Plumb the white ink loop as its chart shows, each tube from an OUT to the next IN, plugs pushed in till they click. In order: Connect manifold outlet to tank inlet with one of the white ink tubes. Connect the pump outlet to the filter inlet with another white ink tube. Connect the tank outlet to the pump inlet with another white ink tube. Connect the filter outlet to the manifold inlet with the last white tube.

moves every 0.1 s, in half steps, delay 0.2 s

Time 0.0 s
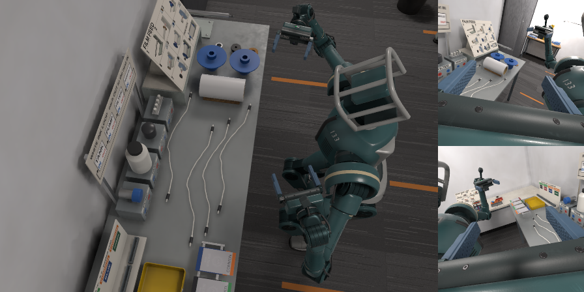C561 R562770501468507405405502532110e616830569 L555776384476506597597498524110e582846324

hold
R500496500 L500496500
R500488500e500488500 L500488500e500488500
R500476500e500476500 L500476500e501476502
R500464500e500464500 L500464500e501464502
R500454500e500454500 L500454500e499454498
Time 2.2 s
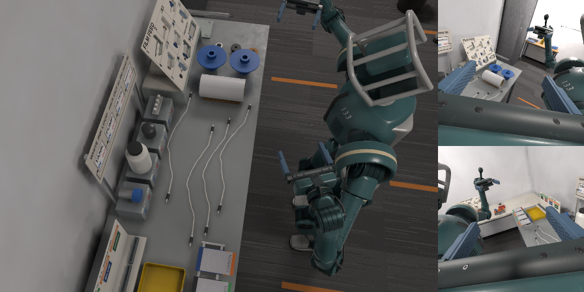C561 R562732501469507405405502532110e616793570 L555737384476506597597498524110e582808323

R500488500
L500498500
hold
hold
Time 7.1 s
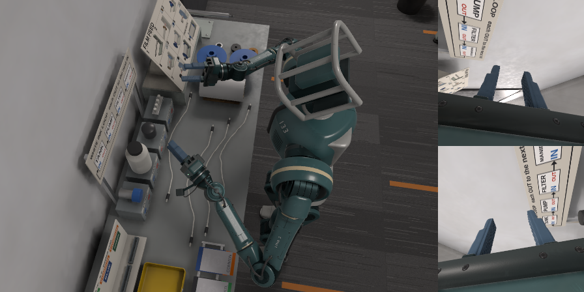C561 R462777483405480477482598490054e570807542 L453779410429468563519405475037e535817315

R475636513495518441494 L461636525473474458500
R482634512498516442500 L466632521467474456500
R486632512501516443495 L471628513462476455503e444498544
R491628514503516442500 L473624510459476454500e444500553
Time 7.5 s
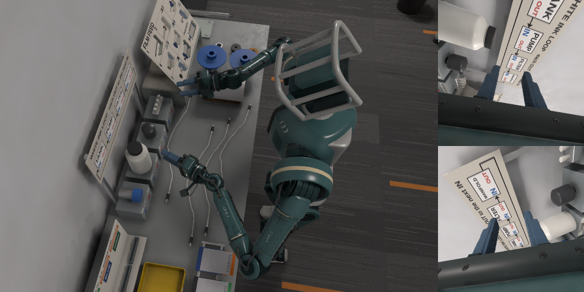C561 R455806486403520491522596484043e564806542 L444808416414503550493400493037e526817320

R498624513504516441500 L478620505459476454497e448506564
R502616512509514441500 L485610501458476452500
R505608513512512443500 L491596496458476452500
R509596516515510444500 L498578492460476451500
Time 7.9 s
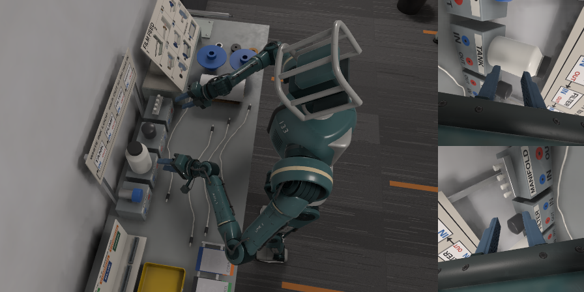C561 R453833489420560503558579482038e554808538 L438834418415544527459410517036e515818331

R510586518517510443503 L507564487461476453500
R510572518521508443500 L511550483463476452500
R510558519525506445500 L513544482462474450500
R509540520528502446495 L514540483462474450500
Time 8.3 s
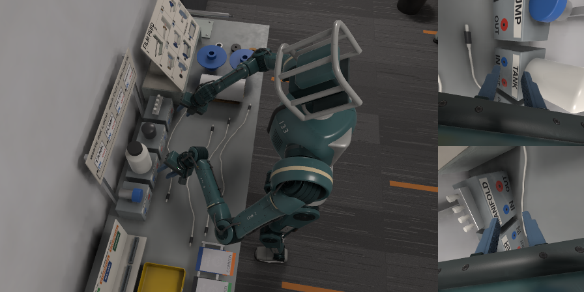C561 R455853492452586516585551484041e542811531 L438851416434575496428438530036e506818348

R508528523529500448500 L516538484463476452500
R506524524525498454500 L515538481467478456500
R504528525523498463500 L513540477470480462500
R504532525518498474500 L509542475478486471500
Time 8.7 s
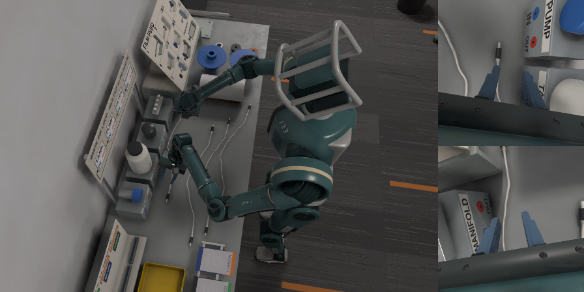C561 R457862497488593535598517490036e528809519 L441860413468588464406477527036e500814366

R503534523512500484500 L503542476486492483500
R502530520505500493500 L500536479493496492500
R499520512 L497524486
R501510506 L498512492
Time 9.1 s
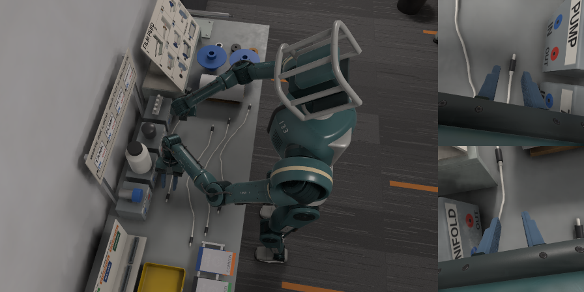C561 R457869502504589545600500492036e521808512 L443869408489586450402499520036e498811378

hold
hold
L496514500500502500497
L493526499500502500495
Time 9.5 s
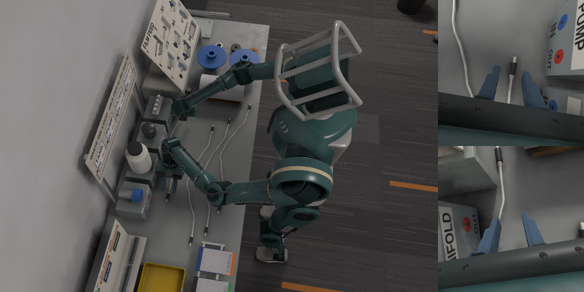C561 R457871503504589545600500492036e521808511 L443871407489586450402499520036e498811379

L492534493500502500500
L492536489500502500500
L495530487500502500500
L498516492
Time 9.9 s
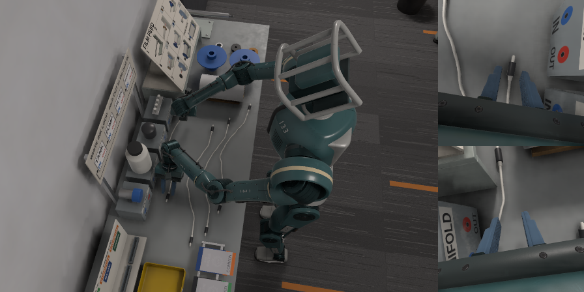C561 R457871503504589545600500492036e521808511 L441877406489586450402499521031e499811381

hold
L499504498
hold
L499504498500500500469
hold
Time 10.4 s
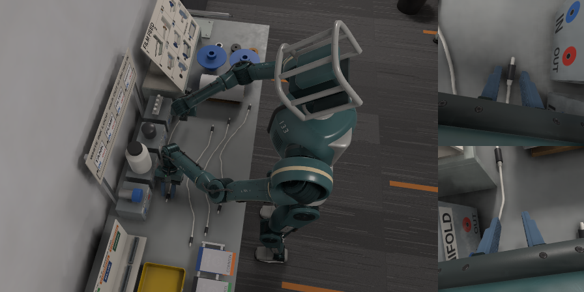C561 R458871503504589545600500492036e522808511 L441880405488586450402499522030e499811382

L501504497
hold
hold
hold
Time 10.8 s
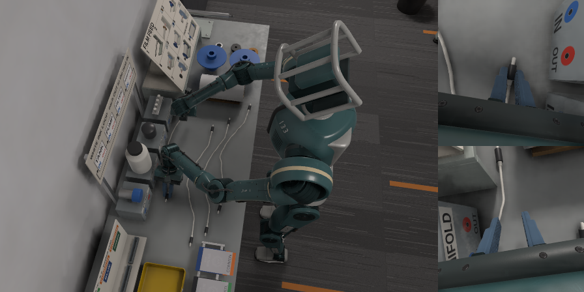C561 R457871503504589545600500492036e522808511 L440880405487586450402498522013e499811382

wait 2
L505500488
L509498475500496500500
L515492456500492500500
L520488441500492500500
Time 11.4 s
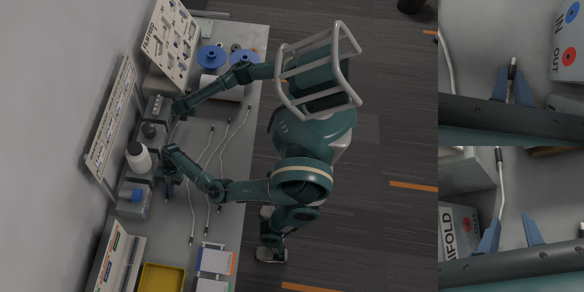C561 R457871503504589545600500492036e521808511 L441880404488586450402499522012e499812380

L524492430499490498500
L524496426499490498500
L523498429500490500500
L523500433500490500500
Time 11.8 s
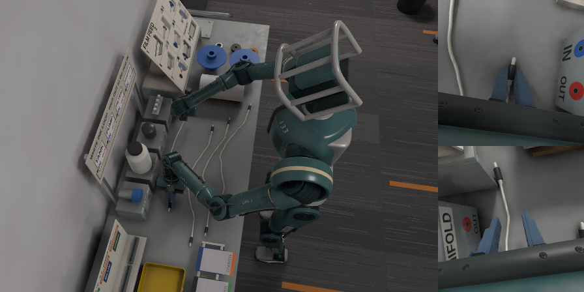C561 R457871503504589545600500492036e522808511 L445878392491586449401499516012e501816366

L518502449500492500500
L510502467499494498500
L503502485
L502500495
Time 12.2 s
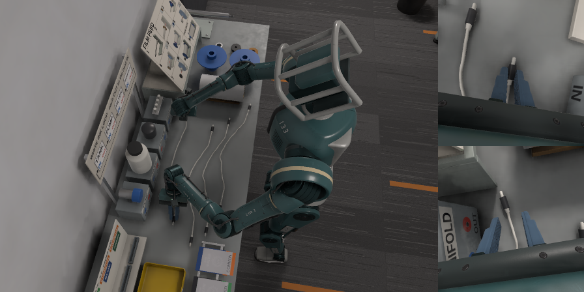C561 R457871503504589545600500492036e522808511 L449878378494586449400498509012e505818353

hold
hold
R496514509500490500497
R492528518501478502496
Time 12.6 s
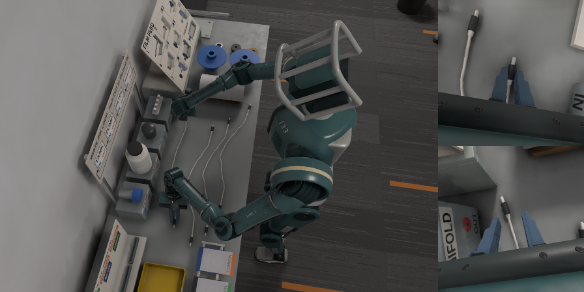C561 R457871503504589545600500492036e522808511 L450878376495586449400499508012e505818352

R493538524499472503500
R492538523499472503500
R493530517499482503500
R498520508
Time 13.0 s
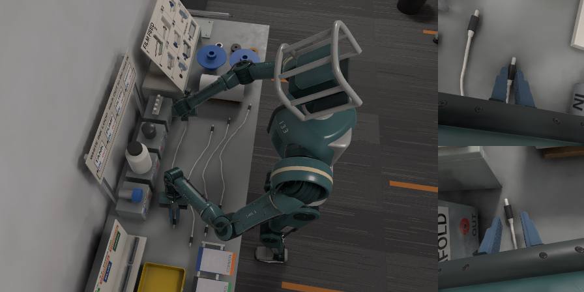C561 R456876506497589545600501505032e524809513 L450878376495586449400499508012e505818352

R500508504500498500500
R500506504500500500468
R500506504500500500500
hold
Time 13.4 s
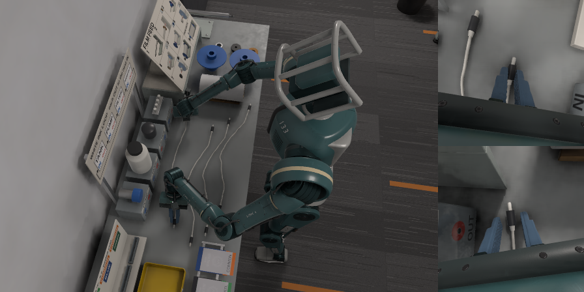C561 R455880508492589545599502513032e525810514 L450878376495586449400499508012e505818352

hold
hold
hold
hold
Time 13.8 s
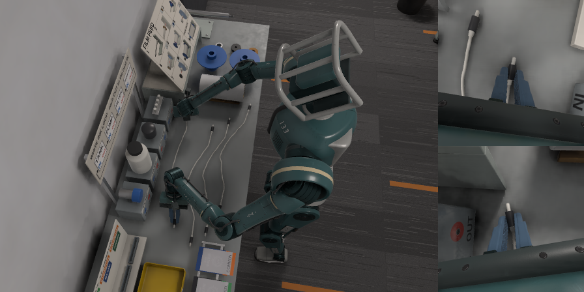C561 R456880509492589545599502513013e525810514 L450878376495586449400499508012e505818352

hold
R501498497 L498492505
R501488493500498500500 L499484512500502500500
R500474487500492500500 L500472521501512502500
R500464484500482500500 L501464527503524501500
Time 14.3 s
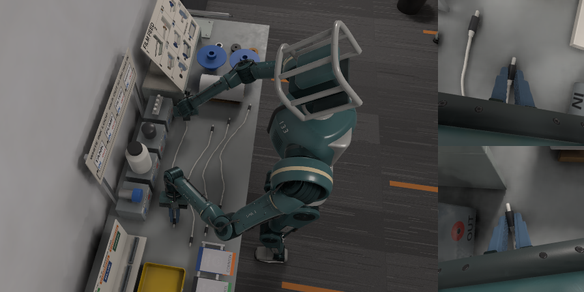C561 R456880508492589545599502514012e525810514 L449877377495586449400499508012e505818352

R502468483502472499500 L499462532503536501500
R501474486502464499500 L498466535503546501500
R501478488501460497500 L498472538504550503500
R501478490501460497500 L499478544505552502500
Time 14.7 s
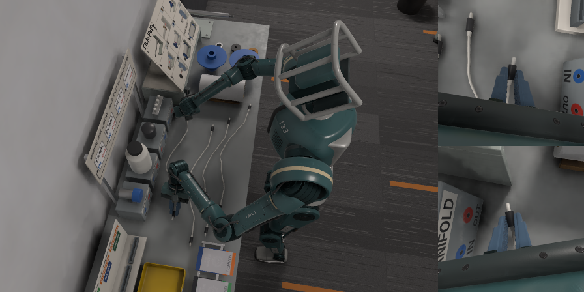C561 R456873505485589544596502529012e526808518 L449869383484586452404498529012e505817350

R502478487499458498500 L498482547505552502500e494486481
R507478487499458498500 L497484549505552502500
R508480489500460500500 L497490549504552503500
R509482491500460500500 L496494552504552503500
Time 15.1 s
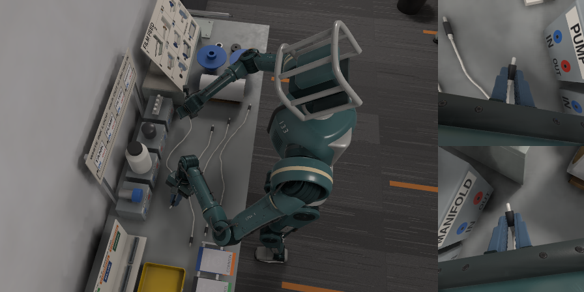C561 R456868502474589537582500557012e530806525 L449864392465587465422494563012e504815345

R508486493501460497500 L495496553505552502500
R505492497501460497500 L493500554505552502500
R498502501502458499500 L490504553505552502500
R489510501500458500500 L485508552505552502500
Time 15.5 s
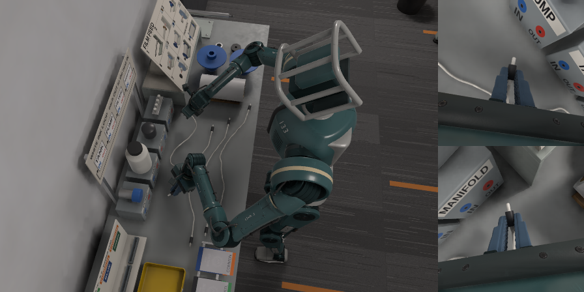C561 R458865501464589529562499579012e534802531 L448863404453587483452491587012e503813343

R483514502499460498500 L480514547505552502500
R479514502499460498500 L477518542505552502500
R478514501500464500500 L472518533504548503500
R480512502502470499500 L470518525504540503500
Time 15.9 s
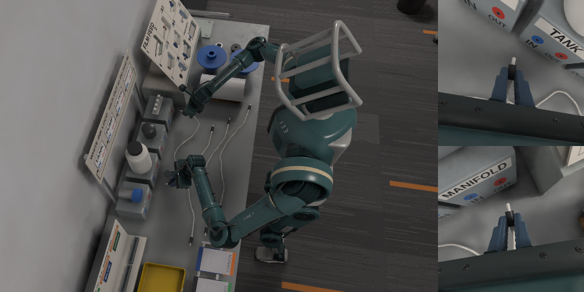C561 R456867501458589517535498594012e537800535 L445865414449586505489488599012e501811342

R485508501502480499500 L476516515503524501500
R490506499500490500500 L481510508503512501500
R496504500500496500500 L491504505
L498502501
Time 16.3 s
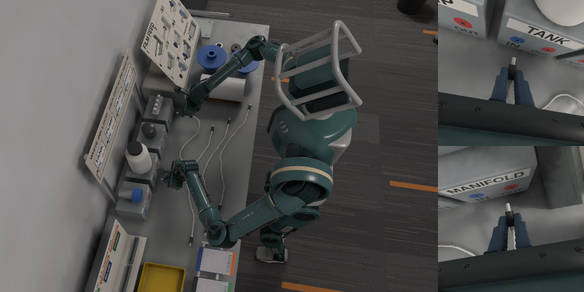C561 R452869501456589510516497599012e536798536 L439868419450585519513486598012e500809342

hold
hold
hold
R494502506 L493500499
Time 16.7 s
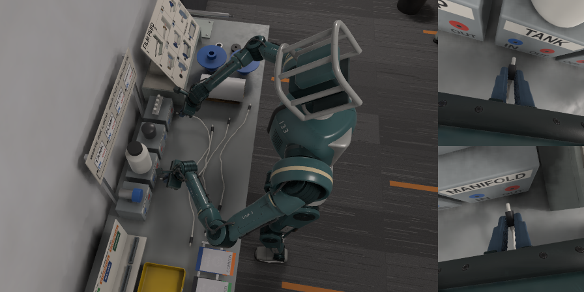C561 R451869501455589509515497599012e536798535 L438869420450584520515486598012e500809342

R489502513 L484500500
R483504518 L476500502
R478504519 L471500502500498500500
R479502511 L474500503
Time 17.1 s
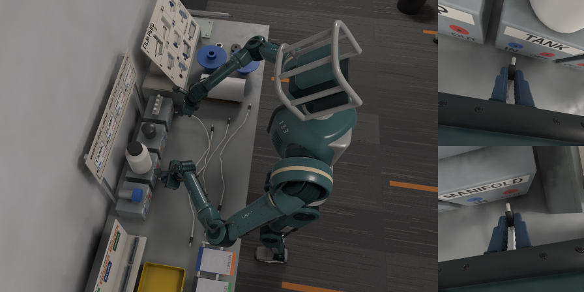C561 R450869502456589509515497599012e535798535 L437869419450585520515486598012e499808343

R482500505 L480498502
R487500505 L487500500
R490500503 L492500502
R494500501500502500500 L494500501
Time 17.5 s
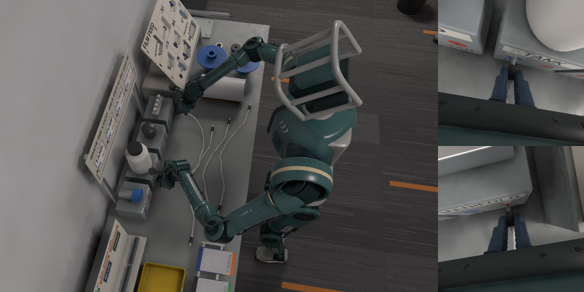C561 R446870505456589509515498599012e533798534 L431869420451585519514486598012e498808346

hold
R496500502
hold
L496500500
R490500503 L489500501
R483500502 L481500503
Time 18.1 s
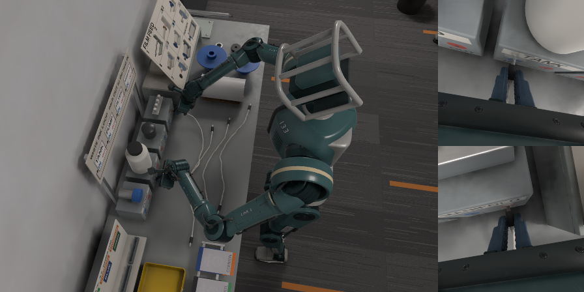C561 R445870505456589509516498599012e533798533 L431869420451585519514486598012e497807346

R480500504 L479500502
R478500505 L477498503
R478500505 L477498503
hold
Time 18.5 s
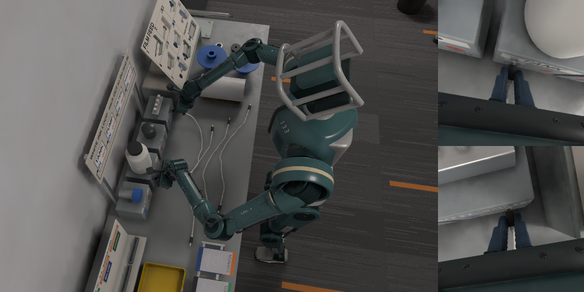C561 R444870505457590509516498599012e531798532 L429869420451585519514486598012e497807348

hold
R496498502 L494498501
R503498501 L502498499
R504498500 L504498500
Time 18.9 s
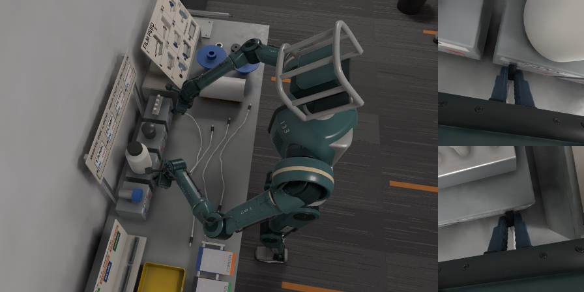C561 R443870505457590509516498599012e531798531 L429869420452585519514486598012e496807348

hold
hold
R504498500500500500518 L502498499500500500518
hold
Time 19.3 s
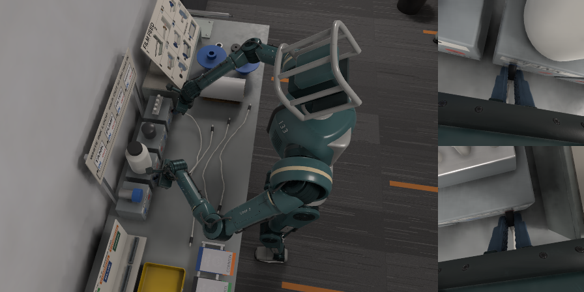C561 R443870505456589509516498599012e531798532 L429869420450585519514486598012e497807347

hold
hold
L502500499
R506492499 L508492498
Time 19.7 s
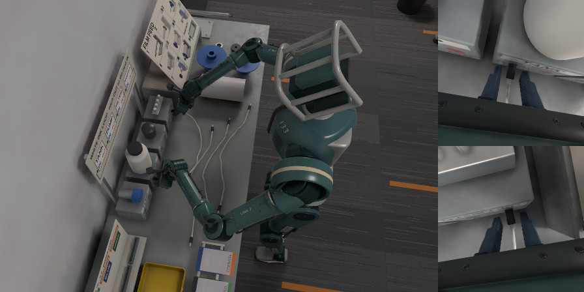C561 R444870505456589509516498599030e532798532 L429868420450585519514486598030e497807347

R514482497 L515482494
R524470494500506500500e510482519 L525472487499494498500
R533464489500514500504 L532466478499486498504
R538470482500526500500 L535470463499474498500
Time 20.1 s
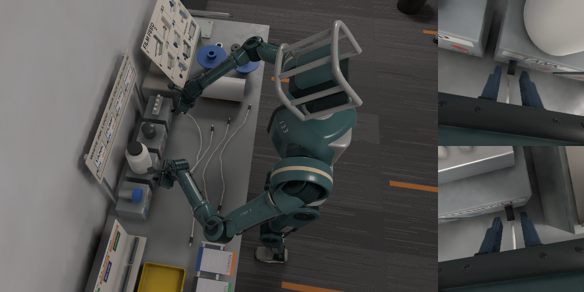C561 R446867505456589509516498599030e533797534 L431866419450585519513486598030e497807345

R540480474500536500500 L537478450498464496500
R538486470500544500500 L537486446497456495500
R538488470499550503500 L538490443495452496500
R537492468499550503500 L538492441495450496500
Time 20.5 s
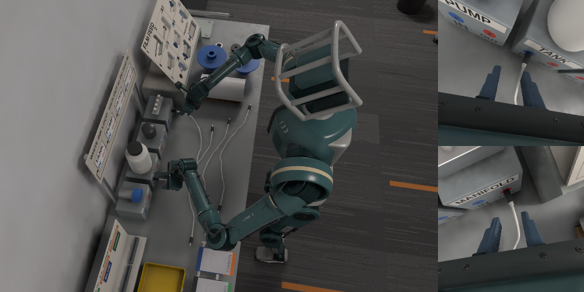C561 R454861501459589519537498593034e535796536 L439860411449586508492486599034e499806339

R540494469500550500500 L538492441495448496500
R541492466500550500500 L539494442495448496500
R541494466500552500504 L541496441497450495504
R541496466500550500500 L541496441497450495500
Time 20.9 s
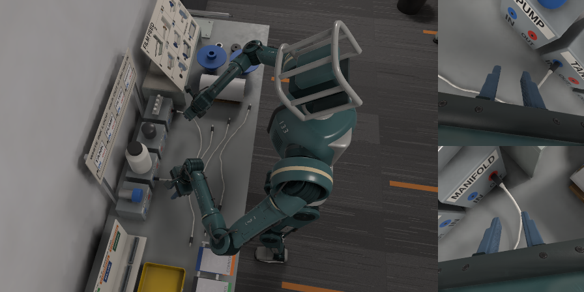C561 R462860494467589532568499573034e532800531 L447858398454588488456489589034e502808336

R541496466500550500500 L541496441495450496500
R543498466500550500497 L542498443495450496497
R543500466500550500500 L542500443497450495500
R543502466500550500500e492522464 L540504444497450495500
